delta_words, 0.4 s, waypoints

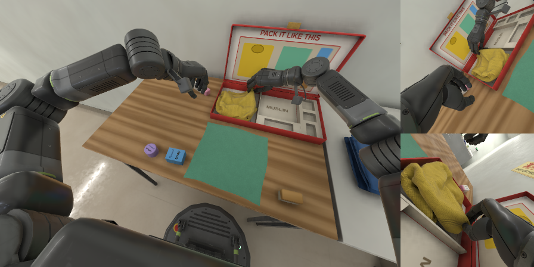R 227 410 502, -19 88 43, -92 -32 24, 0, tips 16 46 121, 20 61 126, 4 59 125, -13 53 122, -28 55 109. L -20 312 384, 6 98 20, -74 18 -64, 18, tips 15 -30 125, 21 -63 126, 4 -63 125, -12 -64 121, -28 -66 109. Base. Camera 456, -3 83 56, 100 4 0

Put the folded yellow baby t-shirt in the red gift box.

R right 7 down 9 away 1 tipaway 3 ccw 2 tipleft 7t502520490i499482493m500491496r500500500l500500500 L right 0 close 1t500500500i500500500m500500500r500500500l500501500 B500500500
